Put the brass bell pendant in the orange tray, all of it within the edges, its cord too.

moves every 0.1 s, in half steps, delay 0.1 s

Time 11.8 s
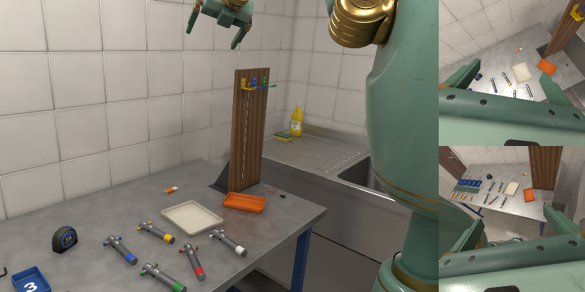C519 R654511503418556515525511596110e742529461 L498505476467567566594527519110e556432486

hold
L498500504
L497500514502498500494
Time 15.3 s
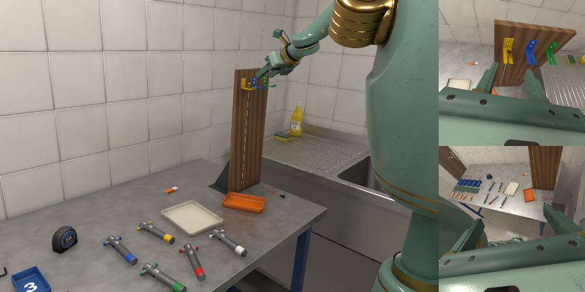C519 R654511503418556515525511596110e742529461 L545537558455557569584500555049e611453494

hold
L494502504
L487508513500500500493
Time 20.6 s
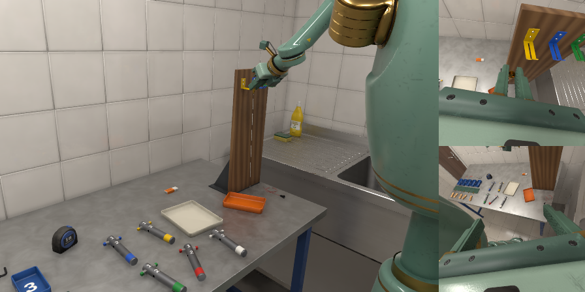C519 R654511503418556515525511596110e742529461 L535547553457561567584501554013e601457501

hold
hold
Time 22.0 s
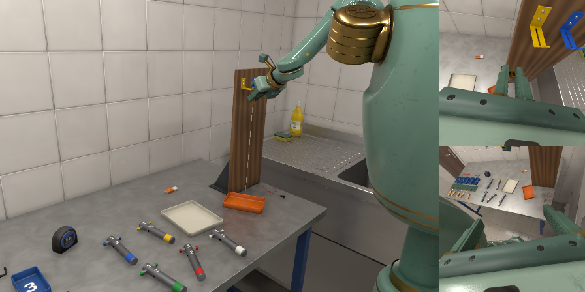C519 R654523503418556515525511596110e747533459 L535559553457561566584501554013e602468502

R500542498e508534499 L500542498e504546500
R500544498e508534499 L500544498e504548502
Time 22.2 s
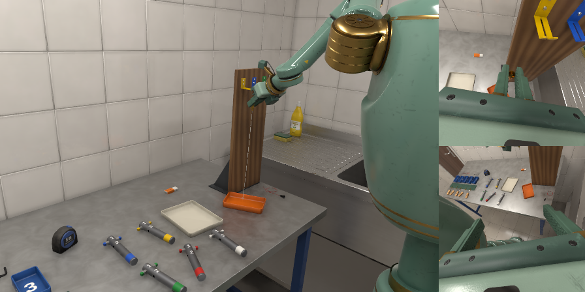C519 R654528503418556515525511596110e748537459 L535564553457561567584501554013e603474502

R500542500e508534499 L500542500e502546502
R500542500e506534500 L500542500e502546502
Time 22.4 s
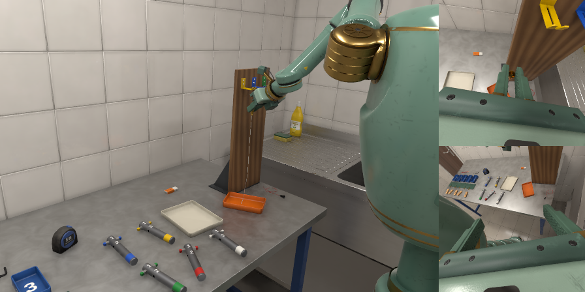C519 R654533503418556515525511596110e749540459 L535569553457561567584501554013e603479502

R500538500e506532502 L500538498e504542502
R500536498e506532502 L500538498e504540502
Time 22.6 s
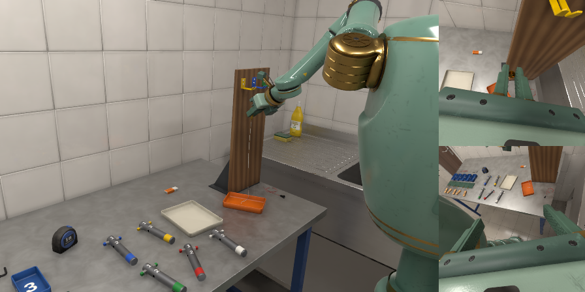C519 R654537503418556515525511596110e749544459 L535573553457561567584501554013e603483503

R500538498e508530501 L500538498e502540502
R500538500e508530501 L500536498e504540500
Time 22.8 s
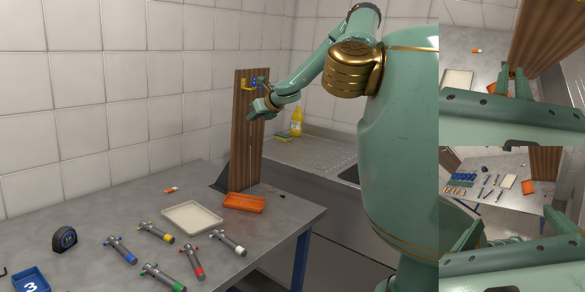C519 R654540503418556515525511596110e750547459 L535576553457561567584501554013e604488503

R500528500e506526505 L500528500e504532498
R500514498e506512503 L500514500e504520498
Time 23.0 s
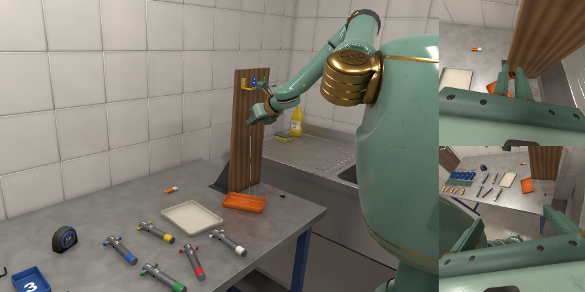C519 R654545503418556515525511596110e751551459 L536581553457561567584501554013e604492503

hold
hold
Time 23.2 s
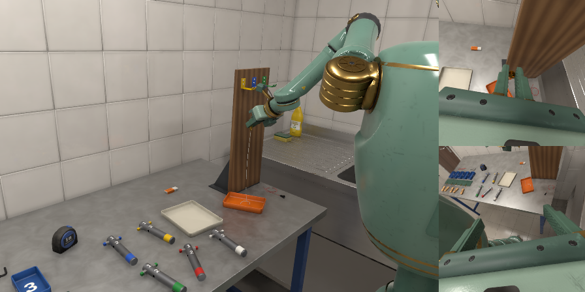C519 R654546503418556515525511596110e751552460 L535582553456561567584501554013e605495503

hold
hold
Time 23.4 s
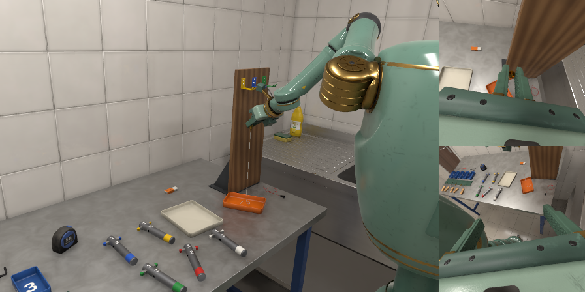C519 R654546503418556515525511596110e752552460 L535582553456561567584501554013e605494503

hold
L500506500
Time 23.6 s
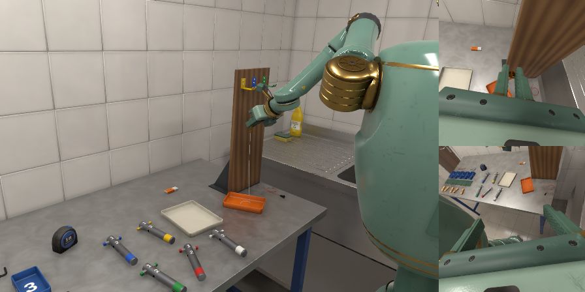C519 R654546503418556515525511596110e752552460 L535582553457561567584501554013e605495503

L500514498
L500528498
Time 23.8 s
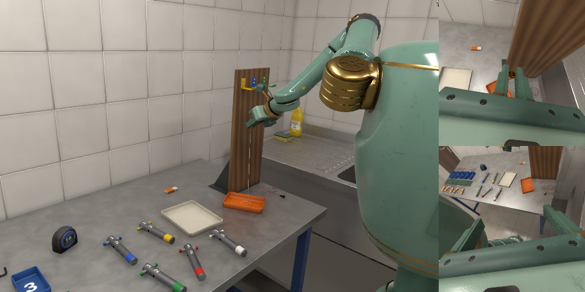C519 R654546503418556515525511596110e752552460 L536583553457561567584501554013e605495503

L498540500
L498556500498500498500
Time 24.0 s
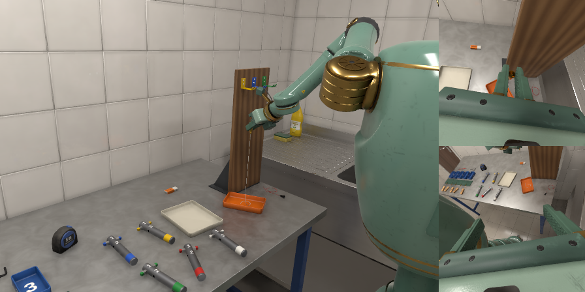C519 R654546503418556515525511596110e752552460 L536585553457561567584501554013e605497504

L500566500
L500574498498500498500
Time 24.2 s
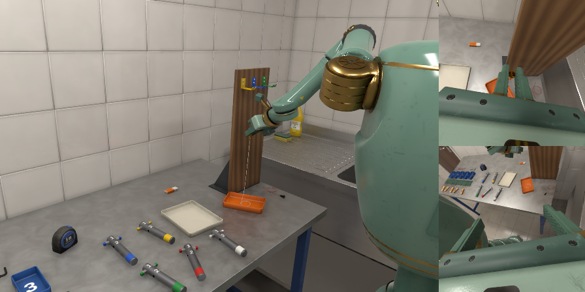C519 R654546503418556515525511596110e752552460 L535591553457561566584500554013e604502506

L500576498
L500576498498500498500
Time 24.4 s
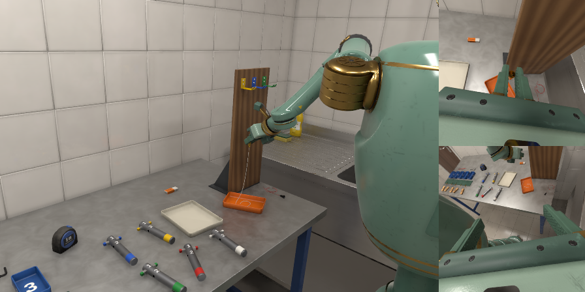C519 R654546503418556515525511596110e752552460 L535601553457562566584500554013e604509508

L500574498
L500574498498500498500
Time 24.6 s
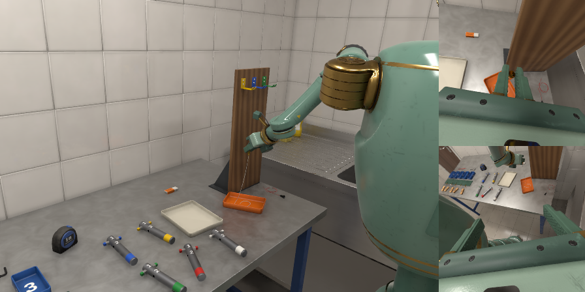C519 R654546503418556515525511596110e752552460 L535607553458563565584500554013e603516510

L500576498
L500576498498500498500
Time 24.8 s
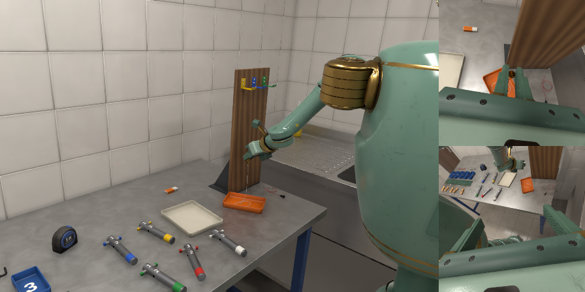C519 R654546503418556515525511596110e752552460 L535617553458564565584500554013e602523510

L500576500498500498500
L500574500498500498500
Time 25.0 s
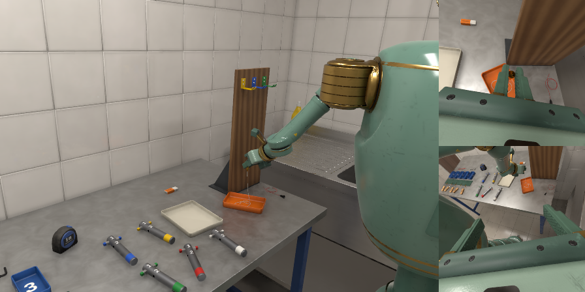C519 R654546503418556515525511596110e752552460 L535623553458564564584500554013e601531511

L500574498498500498500
L500572498e493568487
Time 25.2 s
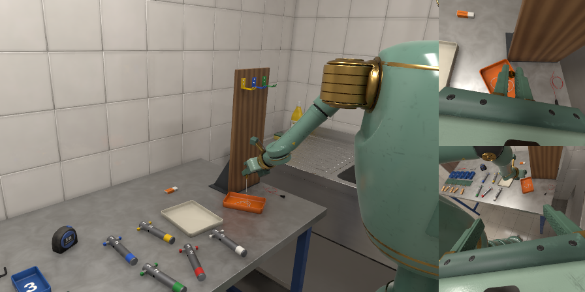C519 R654546503418556515525511596110e752552460 L535633553459565564584500554013e600538510

L500570500498500498500e497568482
L500560500
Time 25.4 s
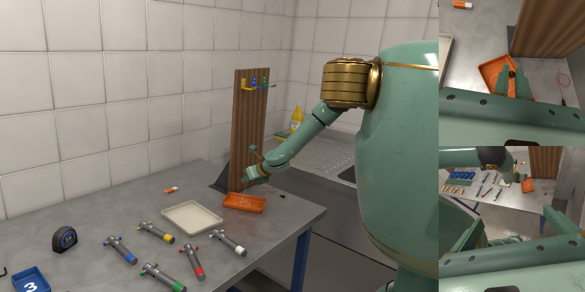C519 R654546503418556515525511596110e752552460 L535641553459566563584500554013e599545509

L502546498
L502530498
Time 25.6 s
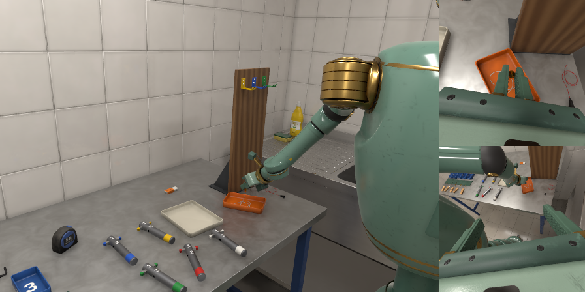C519 R654546503418556515525511596110e752552460 L535646553459566563584500555013e598552507

L500518498
L500508500
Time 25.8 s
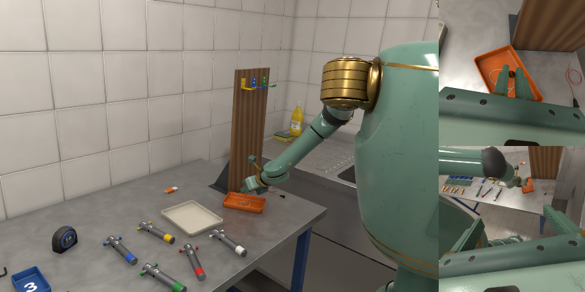C519 R654546503418556515525511596110e752552460 L535650553459566563584500555013e598555506

L500502500498500500500
hold
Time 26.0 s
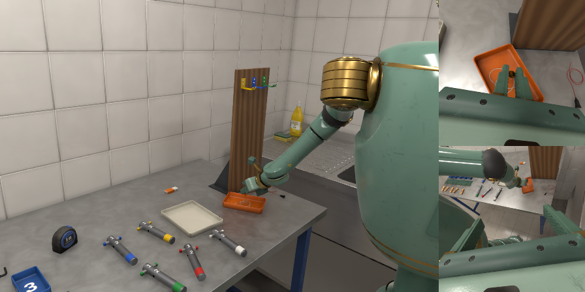C519 R654546503418556515525511596110e752552460 L535651553459566563584500555013e597556506

hold
hold
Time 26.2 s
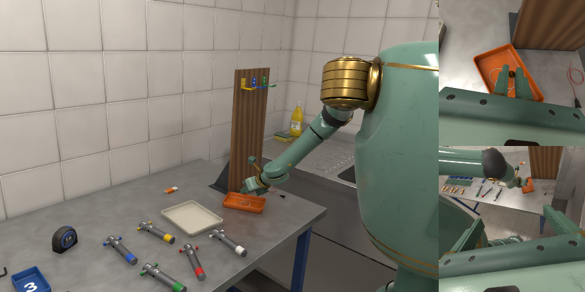C519 R654546503418556515525511596110e752552460 L535651553459567562584500555013e597556506

L498504498
L498510500e501514492
L500516502e501524488
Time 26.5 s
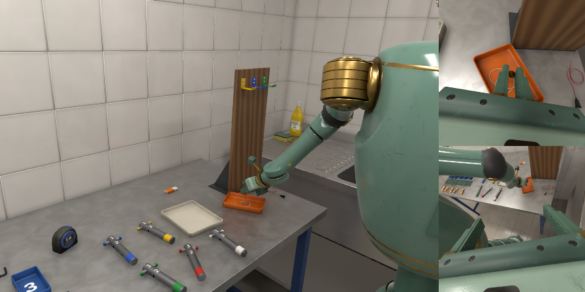C519 R654546503418556515525511596110e752552460 L535652553459567562584500555013e597556506

L500522502e499528486
L500528502e495530486
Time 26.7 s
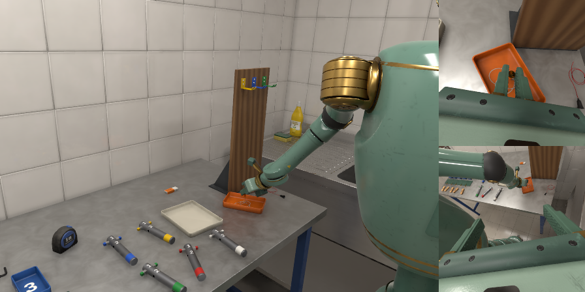C519 R654546503418556515525511596110e752552460 L535653554459567562584500555013e597558504

L500528502e491528489
L500520502500502500500e491520491
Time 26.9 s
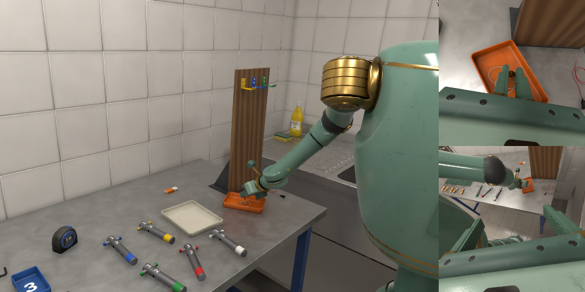C519 R654547503418556515525511596110e752552460 L535656554459567562584500555013e597562503

L498510502e494512495
L498506498
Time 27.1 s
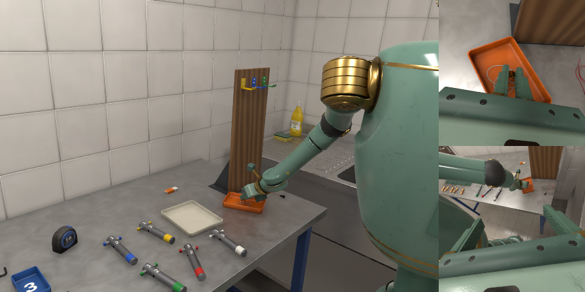C519 R654546503418556515525511596110e752552460 L535659554460567562584500554013e596564502

hold
hold
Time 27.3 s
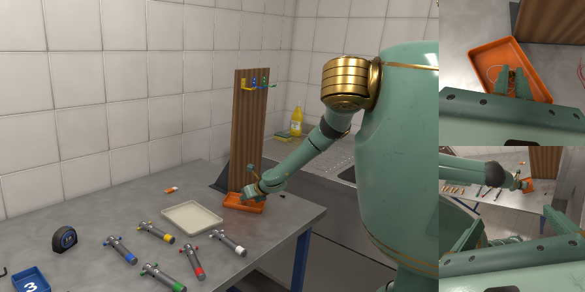C519 R654546503418556515525511596110e752552460 L535659554460567562584500554013e595565501

hold
L500498500500498498510
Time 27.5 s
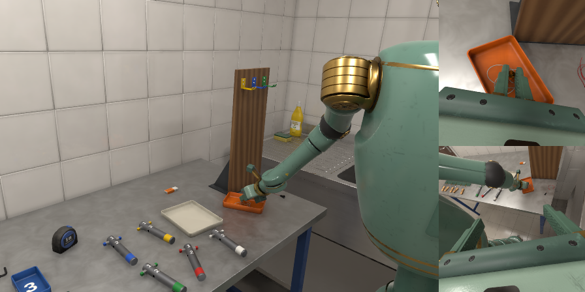C519 R654546503418556515525511596110e752552460 L535660554460567562584500554013e595565501

L500498500502498498519
hold
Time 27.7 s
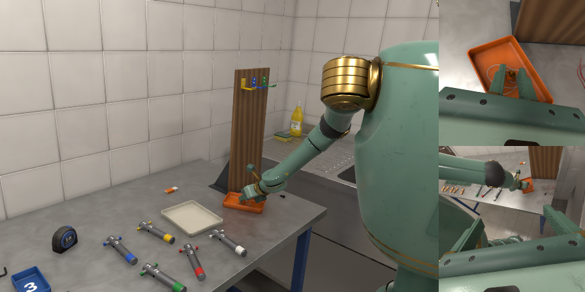C519 R654546503418556515525511596110e752552460 L535660554460567562584500554023e595564502

hold
L502492498
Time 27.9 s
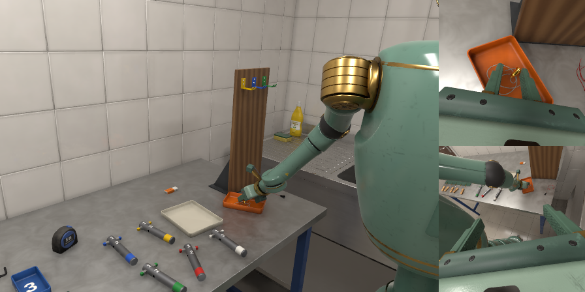C519 R654546503418556515525511596110e752552460 L535660554460567563584499555032e595565502

L504482498500500500505
L504468496
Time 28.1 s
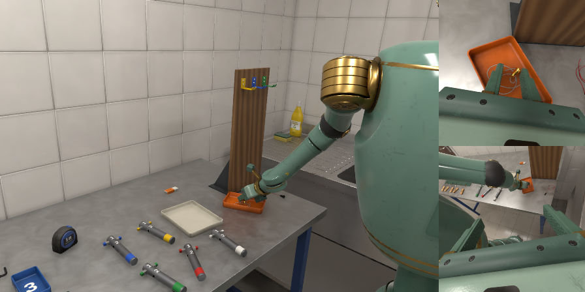C519 R654546503418556515525511596110e752552460 L535659554460567563584499555032e595564502

L505456492500500500505
L507446489
